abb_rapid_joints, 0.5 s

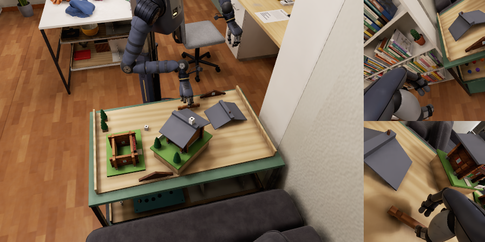R joints -24 16 -18 122 -30 -85 76, 322 -263 62, 0 0 -100, 61 -80 0, 24, tips 15 27 124, 23 66 126, 6 67 125, -10 40 66, -22 39 59. L joints 52 73 -79 130 42 -47 39, 419 220 217, 0 0 -100, -86 51 0, 24, tips 15 -27 124, 24 -66 125, 6 -66 125, -10 -40 66, -21 -39 60. Torso joints 793. Base. Camera 761 -1305 1144, -28 61 -74, 91 42 -1
T_ROB_R: MoveAbsJ [-23.6,15.7,-17.8,121.8,-29.6,-85.1,76.1], vmax, fine, tool0;
T_ROB_R: g_MoveTo 24.2;
T_ROB_R: Set_thumb [15.0,27.3,124.3];
T_ROB_R: Set_index [23.4,66.3,125.5];
T_ROB_R: Set_middle [6.1,66.7,125.4];
T_ROB_R: Set_ring [-9.7,39.9,65.7];
T_ROB_R: Set_little [-21.6,39.0,59.4];
T_ROB_L: MoveAbsJ [52.4,72.8,-79.3,129.9,42.1,-46.6,39.4], vmax, fine, tool0;
T_ROB_L: g_MoveTo 23.9;
T_ROB_L: Set_thumb [14.7,-27.2,124.2];
T_ROB_L: Set_index [23.8,-66.1,125.1];
T_ROB_L: Set_middle [6.2,-66.0,125.0];
T_ROB_L: Set_ring [-9.6,-39.9,66.0];
T_ROB_L: Set_little [-21.4,-39.3,59.6];
Set_torso [793.2];
Set_base [0.0,0.0,0.0];

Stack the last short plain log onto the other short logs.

T_ROB_R: MoveAbsJ [-23.7,15.1,-18.3,120.1,-30.4,-83.8,77.1], vmax, fine, tool0;
T_ROB_R: g_MoveTo 24.4;
T_ROB_R: Set_thumb [15.2,27.6,124.5];
T_ROB_R: Set_index [23.5,66.2,125.7];
T_ROB_R: Set_middle [6.1,66.7,125.6];
T_ROB_R: Set_ring [-9.7,40.0,66.2];
T_ROB_R: Set_little [-21.4,39.0,60.1];
T_ROB_L: MoveAbsJ [52.4,72.7,-79.3,129.9,42.1,-46.6,39.4], vmax, fine, tool0;
T_ROB_L: g_MoveTo 24.0;
T_ROB_L: Set_thumb [14.8,-27.5,124.2];
T_ROB_L: Set_ring [-9.7,-39.9,65.8];
T_ROB_L: Set_little [-20.9,-39.5,59.0];
